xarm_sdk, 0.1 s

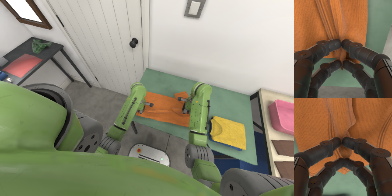R 465 -151 848, 0 0 -100, 100 1 0, 0, tips 18 -9 147, 18 6 148, -18 6 147, -18 -3 148. L 382 162 824, 0 0 -100, -100 -1 0, 0, tips 18 4 147, 18 -10 147, -18 -9 148, -18 6 148. Base. Camera 95 20 1563, 47 15 -87, 30 -95 0
right.set_servo_cartesian([465.2, -151.0, 848.3, 180.0, 0.1, 90.5])
right.set_gripper_position(0)
right.move_thumb(18.5, -9.2, 147.3)
right.move_index(18.4, 6.3, 147.6)
right.move_middle(-18.4, 5.7, 146.9)
right.move_ring(-18.4, -3.4, 147.9)
left.set_servo_cartesian([382.1, 162.2, 823.9, -180.0, 0.2, -89.7])
left.set_gripper_position(0)
left.move_thumb(18.3, 4.4, 147.2)
left.move_index(18.4, -9.8, 147.4)
left.move_middle(-18.4, -9.0, 147.7)
left.move_ring(-18.4, 6.2, 148.0)
base.move(0.0, 0.0, 0.0)

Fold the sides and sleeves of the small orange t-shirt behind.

right.set_servo_cartesian([458.8, -151.2, 839.7, 180.0, 0.1, 90.5])
right.move_thumb(18.6, 21.2, 128.5)
right.move_index(18.4, -34.2, 117.0)
right.move_middle(-18.4, -32.5, 118.2)
right.move_ring(-18.4, 37.5, 115.9)
left.set_servo_cartesian([377.6, 162.7, 819.3, -180.0, 0.2, -89.7])
left.move_thumb(18.3, -25.1, 128.4)
left.move_index(18.4, 31.8, 118.7)
left.move_middle(-18.4, 32.5, 118.1)
left.move_ring(-18.4, -34.6, 117.3)
base.move(-0.1, 0.1, 0.0)
